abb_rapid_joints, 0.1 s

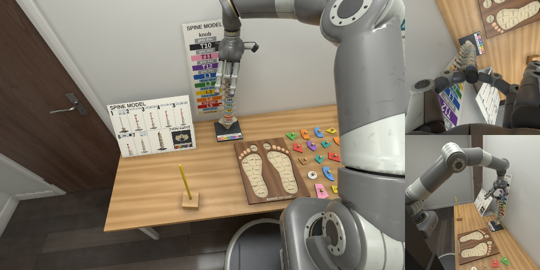R joints 90 50 44 66 -60 91 -158, 320 -626 372, 0 0 -100, 16 99 0, 23, tips 0 -25 157, 30 119 162, 0 21 160, -30 122 159. Torso joints 853. Base. Camera 310 97 858, 14 -62 -77, -99 -13 -8
MoveAbsJ [90.2,49.6,43.5,65.6,-59.8,91.3,-158.1], vmax, fine, tool0;
g_MoveTo 22.6;
Set_thumb [0.0,-25.1,157.3];
Set_index [30.3,119.1,161.9];
Set_middle [0.0,20.8,159.7];
Set_ring [-30.3,121.9,159.2];
Set_torso [853.5];
Set_base [0.0,0.0,0.0];

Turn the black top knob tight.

MoveAbsJ [89.6,49.2,42.1,65.5,-58.5,90.9,-149.5], vmax, fine, tool0;
g_MoveTo 6.6;
Set_thumb [0.0,-15.7,152.6];
Set_index [30.3,112.1,166.9];
Set_middle [0.0,2.1,150.2];
Set_ring [-30.3,113.9,165.3];
